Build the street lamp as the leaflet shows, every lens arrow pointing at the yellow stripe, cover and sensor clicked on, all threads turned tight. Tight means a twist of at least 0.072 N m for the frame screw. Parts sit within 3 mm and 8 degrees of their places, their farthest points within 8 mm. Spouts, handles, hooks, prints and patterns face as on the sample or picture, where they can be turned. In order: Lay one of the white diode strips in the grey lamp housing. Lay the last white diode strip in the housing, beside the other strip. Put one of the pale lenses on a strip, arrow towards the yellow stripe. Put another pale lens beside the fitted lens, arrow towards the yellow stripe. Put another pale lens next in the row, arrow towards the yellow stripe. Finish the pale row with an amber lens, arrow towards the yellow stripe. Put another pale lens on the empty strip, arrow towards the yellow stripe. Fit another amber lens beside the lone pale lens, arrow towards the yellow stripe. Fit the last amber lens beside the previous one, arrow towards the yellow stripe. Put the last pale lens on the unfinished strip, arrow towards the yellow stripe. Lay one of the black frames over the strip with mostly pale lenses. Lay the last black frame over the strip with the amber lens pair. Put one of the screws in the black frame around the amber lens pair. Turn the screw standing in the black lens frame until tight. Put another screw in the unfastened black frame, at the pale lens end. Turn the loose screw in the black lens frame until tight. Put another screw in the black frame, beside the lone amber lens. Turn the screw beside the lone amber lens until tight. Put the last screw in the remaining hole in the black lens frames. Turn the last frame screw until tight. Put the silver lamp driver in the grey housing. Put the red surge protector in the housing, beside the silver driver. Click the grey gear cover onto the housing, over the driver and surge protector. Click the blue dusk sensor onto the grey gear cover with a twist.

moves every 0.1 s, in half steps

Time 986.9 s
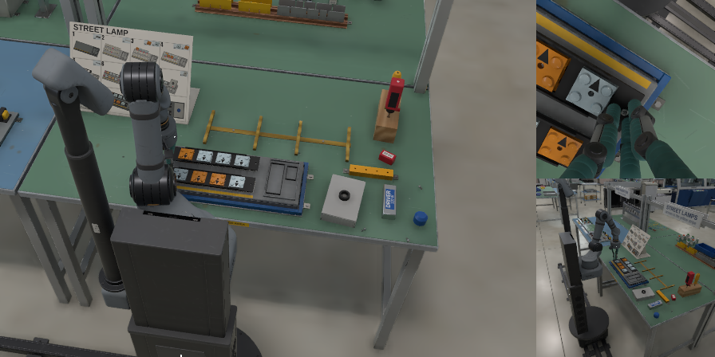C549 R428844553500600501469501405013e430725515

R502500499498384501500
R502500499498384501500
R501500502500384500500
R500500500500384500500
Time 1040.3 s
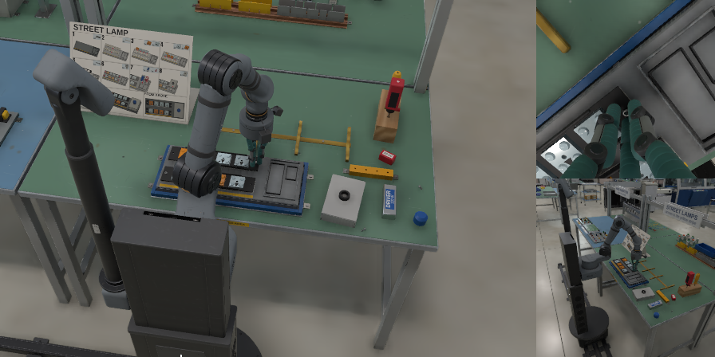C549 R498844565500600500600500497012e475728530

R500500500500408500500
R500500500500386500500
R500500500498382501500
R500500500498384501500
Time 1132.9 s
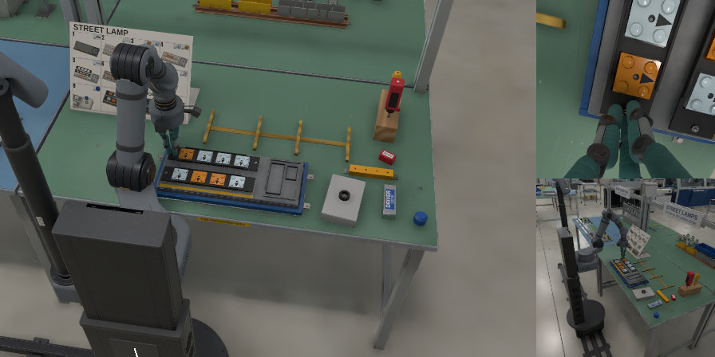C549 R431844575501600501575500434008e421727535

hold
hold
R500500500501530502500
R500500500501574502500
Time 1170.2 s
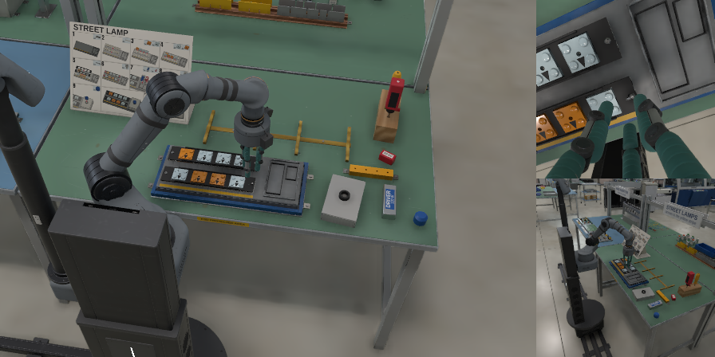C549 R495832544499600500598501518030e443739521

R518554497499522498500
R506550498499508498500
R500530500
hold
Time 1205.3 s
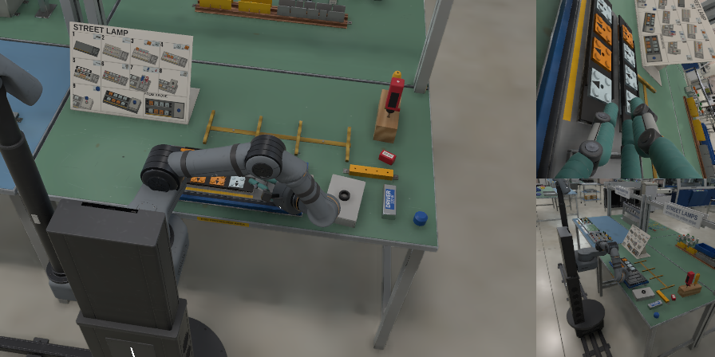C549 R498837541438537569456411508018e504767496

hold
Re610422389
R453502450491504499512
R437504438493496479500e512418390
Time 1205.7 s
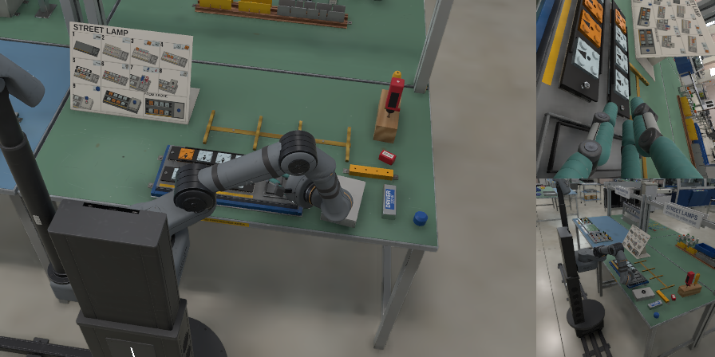C549 R506837547437535569455411504022e522761495

R429504438501484448500
R422506445507470420500
R424506452513456400500
R438504463516442390500
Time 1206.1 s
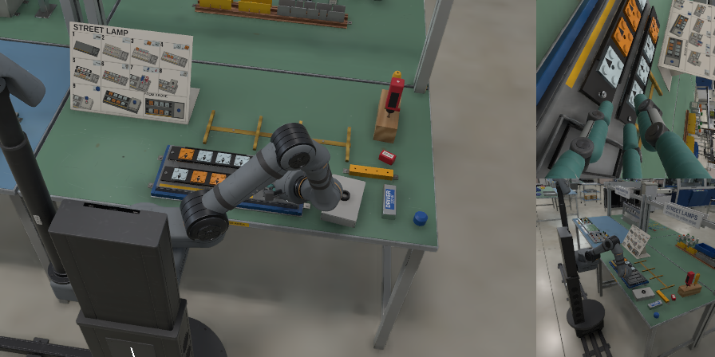C549 R499838542444555562425435490030e518748488

R460500479514436397500
R487496498508442424500
R500500508504444440500
R499500504501440443500
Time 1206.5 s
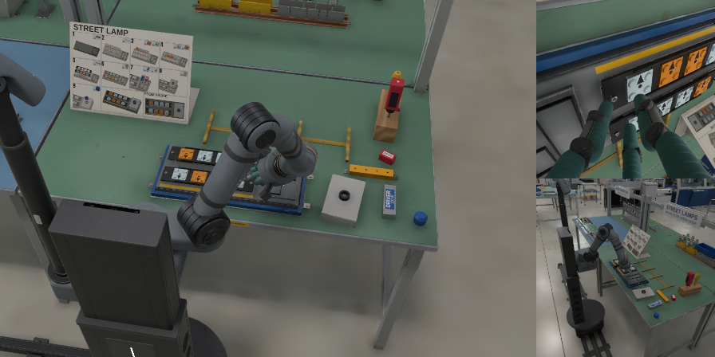C549 R496837541461581544416488448030e496732487

R494498502498438446500
R497498503497436449500
R499498503494434454500
R499498503489432457500
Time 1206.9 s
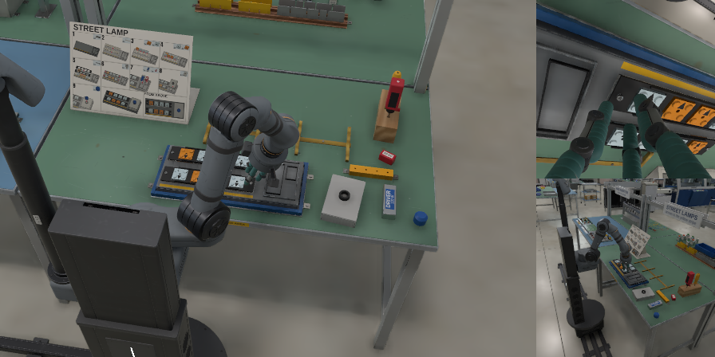C549 R496836541475593528445510417030e484727490

R499498503485430459500
R499502503482430464500
R499504503480430469500
R501510502482442474500
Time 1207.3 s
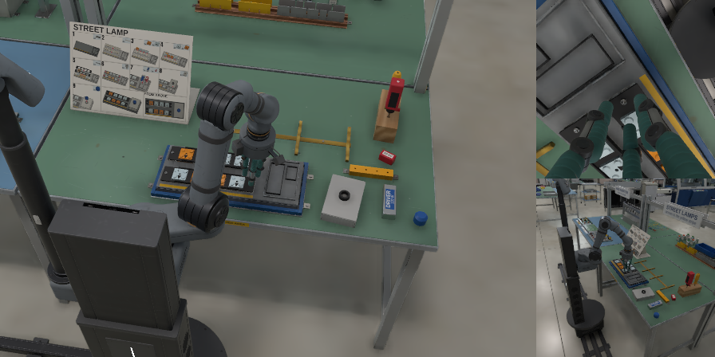C549 R495837543495600506504506400030e476726497

R500520500486460483500
R499518498491478492500
hold
hold
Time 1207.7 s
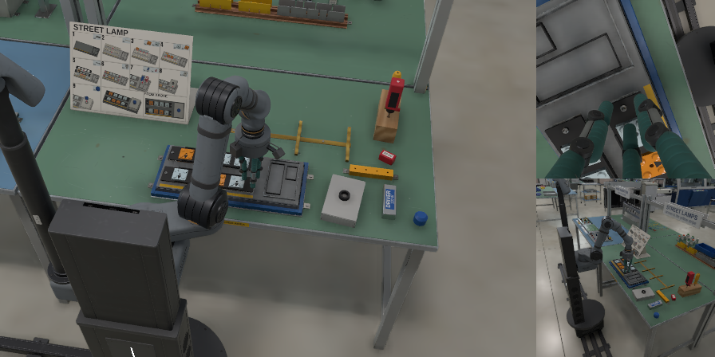C549 R495839542500600500519500402030e475726503

R499506503500502500482
R499512504
R501516504499500498500
R501516502
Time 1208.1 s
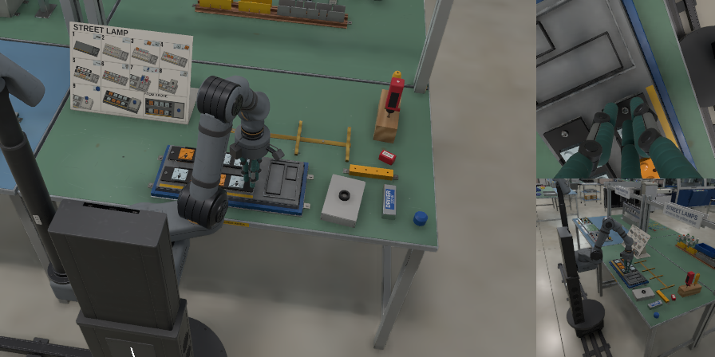C549 R495842543501600500518499402015e476727504

R501514502
R500512500
R500508500
hold
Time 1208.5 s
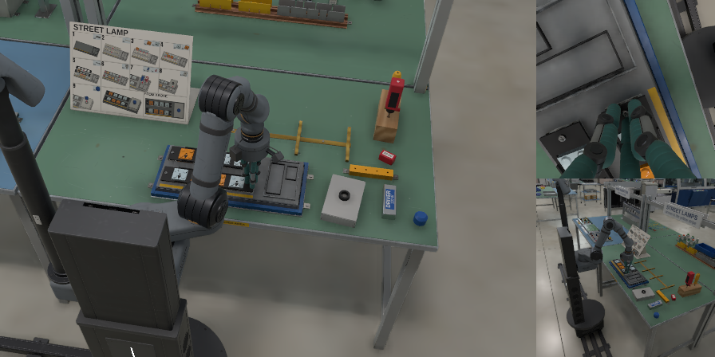C549 R495844543501600500518499402012e476728506

hold
R500498500502500499488
hold
hold
hold
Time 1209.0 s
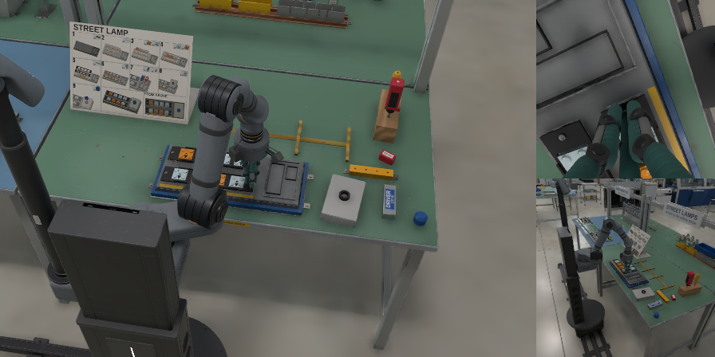C549 R495844543501600500518500402009e476728506

hold
hold
R502500499500508500500
R502500499500544500500
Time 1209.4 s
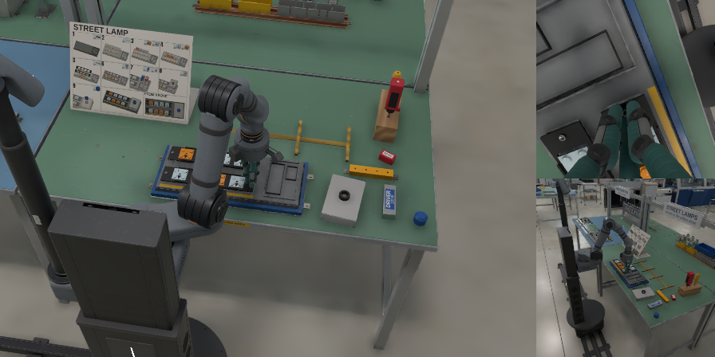C549 R495844543501600500516500401007e476728506

R502500499500584500500e502502499
R502500499499604498500
R502500499499608498500
R502500499500608500500
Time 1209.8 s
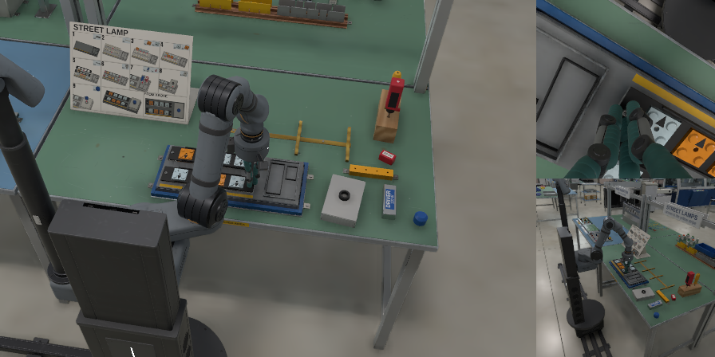C549 R495844543501600500448500414007e476728506

R502502499502610499500
R502500499501608497500
R500500500499608498500
R500502500500608500500
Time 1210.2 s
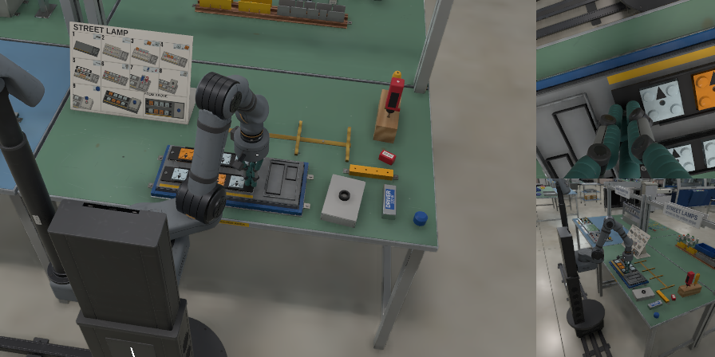C549 R495844543501600500405501469007e475727508

R500502500502606499500
R500502500502606499500
R500502500500608500500
R500502500500608500500
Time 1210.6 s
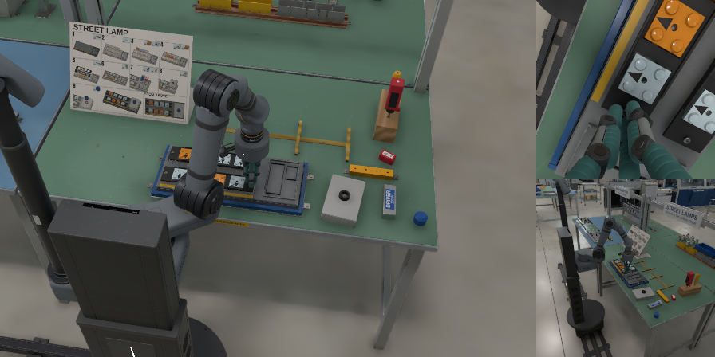C549 R495844543501600500417501556007e474726509

R500502500500608500500e497500505
R500502500500608500500
R500502500501608497500
R500502500499606498500
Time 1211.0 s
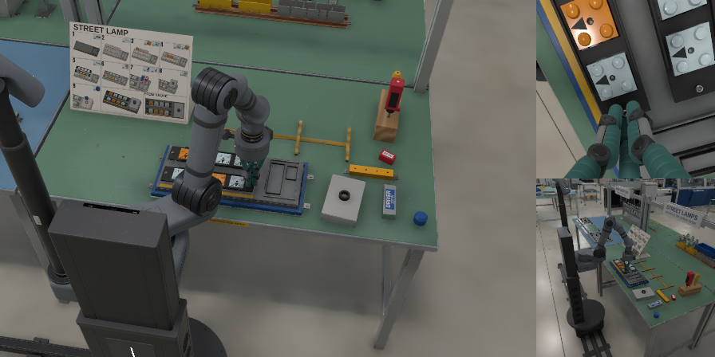C549 R495844543501600500484500599007e472726511

R500502500500606500500
R500502500502608499500
R500502500501608497500
R500502500500606500500
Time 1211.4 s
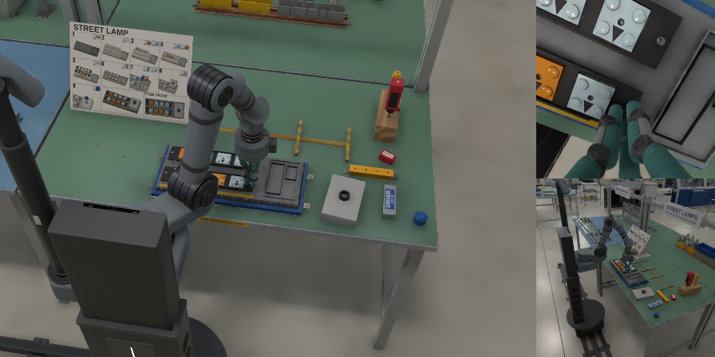C549 R495844543501600501560499580007e470726513

R500502500500606500500
R500502500500608500500e494500508
R500502500499608498500
R500502500500608500500
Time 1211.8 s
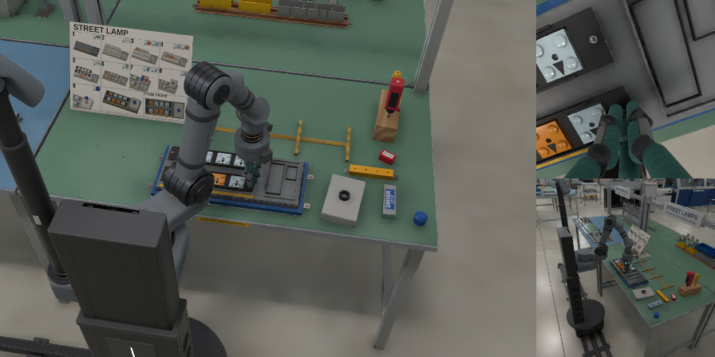C549 R495844543501600500599499512007e468725515

R498502501500600500510
R498502501500562500505
hold
R500502500500502500500
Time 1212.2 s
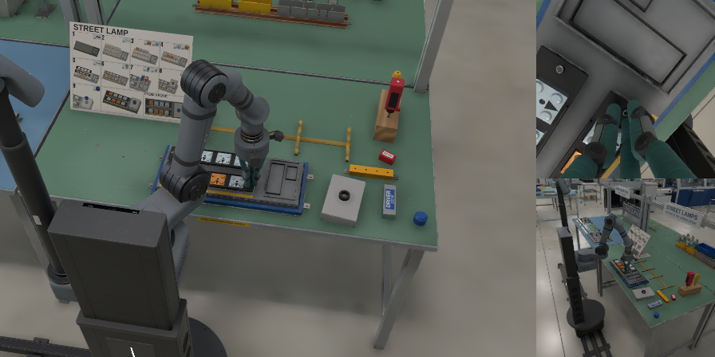C549 R495844543501600501593499464012e466725516

R500502500498492501500
R500502500498450501500
R500502500500406500500
R501502502500386500500
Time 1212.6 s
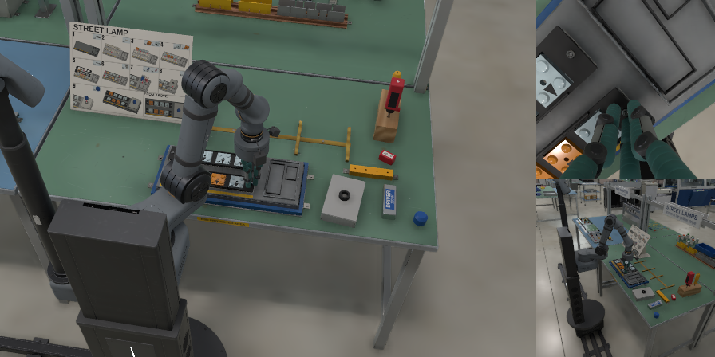C549 R495844543501600500600499498012e467725515

R501502502500382500500e517500486
R501502502501380502500
R501500497501382502500
R500498500501384502500
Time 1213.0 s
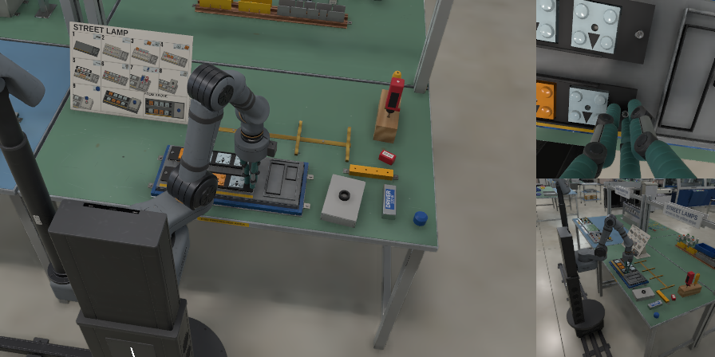C549 R495844543501600500564499576012e470726513

R500500500500384500500
R500500500498382501500
R500500500499382503500
R500500500501384502500
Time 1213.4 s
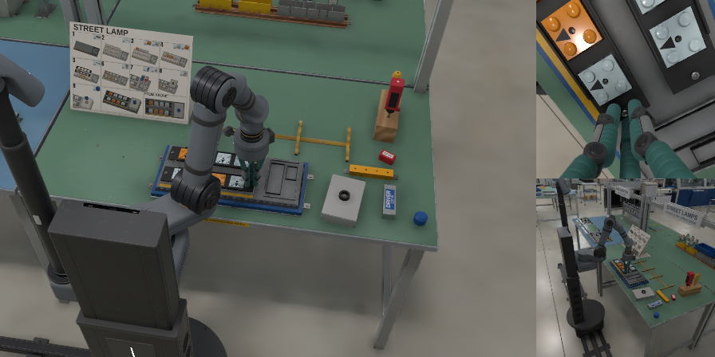C549 R495844543501600500482501598012e472726511

R502500499501384502500
R500500500500384500500
R500500500498384501500
R500500500498384501500
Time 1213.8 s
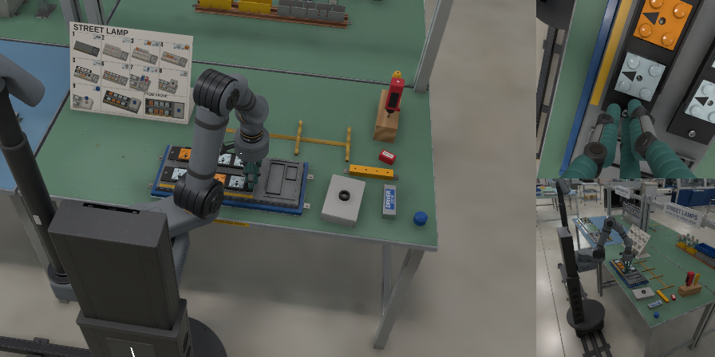C549 R495844543501600500413501549012e474726509

R500500500499384503500
R500500500499382503500
R500500500501382502500
R500500500501384502500
